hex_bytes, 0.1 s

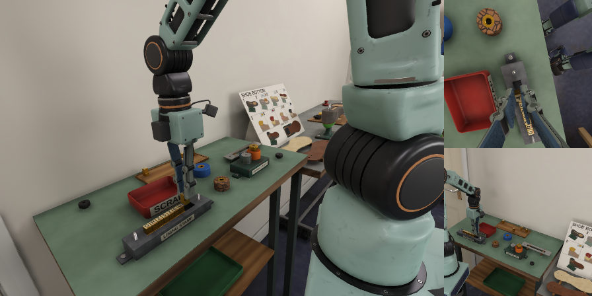R -96 266 445, 0 100 0, 75 -1 -66, 12. Base. Camera 343, -2 36 93, 100 5 0

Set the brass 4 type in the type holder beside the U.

7FB80181E80C800801FFF800800800
